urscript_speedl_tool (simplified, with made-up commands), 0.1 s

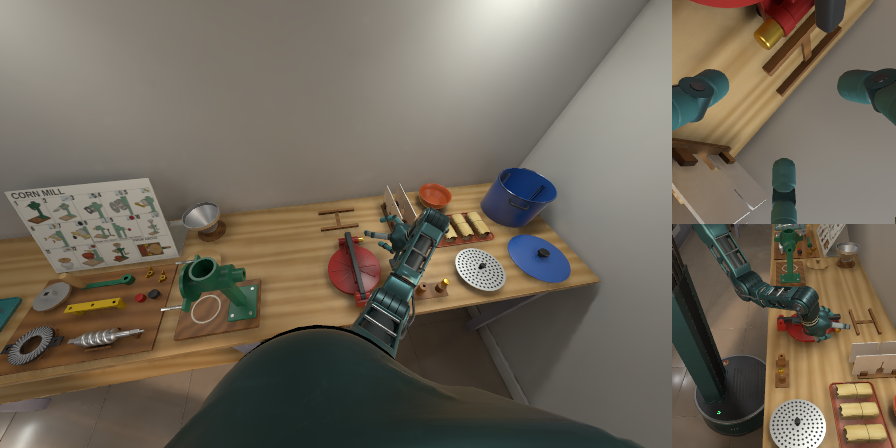R 150 652 475, -56 57 59, -36 -82 45, 80, tips 0 -48 153, 41 24 153, -43 25 153. Base. Camera 750, 0 79 62, 100 0 0

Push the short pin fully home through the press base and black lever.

speedl(in_tool([-0.050, 0.028, -0.063, -0.40, -0.63, 0.99]), a=5)
rq_move(108)
set_thumb([0.000, 0.000, 0.000])
set_index([0.000, 0.000, 0.000])
set_middle([0.000, 0.000, 0.000])
set_base([0.000, 0.000, 0.00])
